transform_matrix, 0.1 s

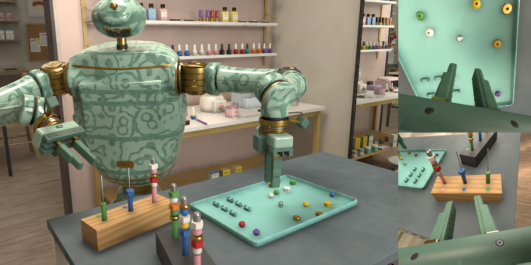R 554 25 141, 39 77 -50, 89 -45 1, 30. L 501 463 86, -1 0 -100, 95 31 -1, 26. Base. Camera 1378 374 410, -97 -9 -23, -9 100 -1
right matrix: 0.219 0.894 0.391 0.554 0.449 -0.448 0.773 0.025 0.866 0.007 -0.500 0.141; gripper: 0.030
left matrix: -0.313 0.950 -0.011 0.501 0.950 0.313 -0.003 0.463 0.001 -0.011 -1.000 0.086; gripper: 0.026
base: 0.000 0.000 0.000

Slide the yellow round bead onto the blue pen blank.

left matrix: -0.314 0.949 -0.012 0.484 0.950 0.314 0.000 0.511 0.004 -0.011 -1.000 0.066
